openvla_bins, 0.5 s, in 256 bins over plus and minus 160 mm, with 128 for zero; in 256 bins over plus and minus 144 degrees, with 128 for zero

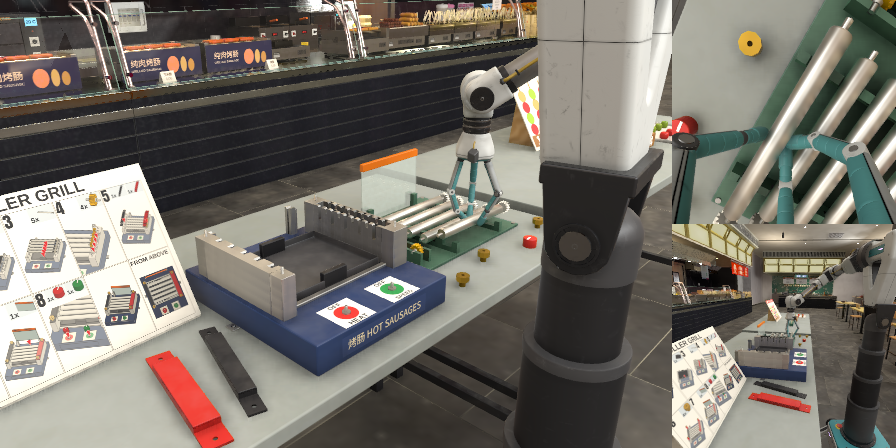R 307 -13 1350, 2 93 37, -70 -26 67, 12, tips 0 -25 199, 4 5 199, -4 5 200. Base. Camera 1326, -2 -93 -37

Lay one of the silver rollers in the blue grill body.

66 74 76 128 128 128 25 128 128 128 128 128 128 128 128 128 128 128 128
